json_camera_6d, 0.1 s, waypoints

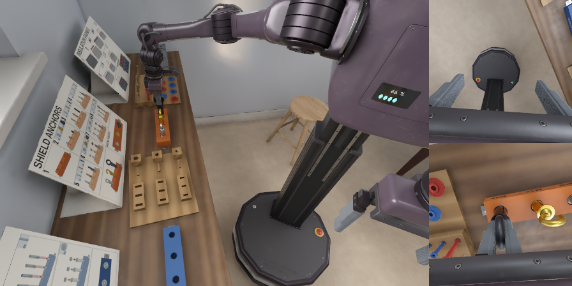R -244 -186 989, -5 66 75, 11 75 -65, 11. L 259 148 348, -5 66 75, -92 -32 23, 110. Base. Camera 730, 5 -66 -75
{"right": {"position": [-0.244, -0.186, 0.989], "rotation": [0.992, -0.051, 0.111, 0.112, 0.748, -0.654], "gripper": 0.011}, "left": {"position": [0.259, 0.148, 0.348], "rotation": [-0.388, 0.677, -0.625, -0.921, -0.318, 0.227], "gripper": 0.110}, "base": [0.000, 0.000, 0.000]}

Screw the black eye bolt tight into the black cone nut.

{"right": {"position": [-0.244, -0.184, 0.990], "rotation": [0.990, -0.061, 0.123, 0.128, 0.743, -0.657], "gripper": 0.051}, "left": {"position": [0.258, 0.149, 0.348], "rotation": [-0.388, 0.676, -0.626, -0.921, -0.318, 0.226], "gripper": 0.110}, "base": [0.000, 0.000, 0.001]}
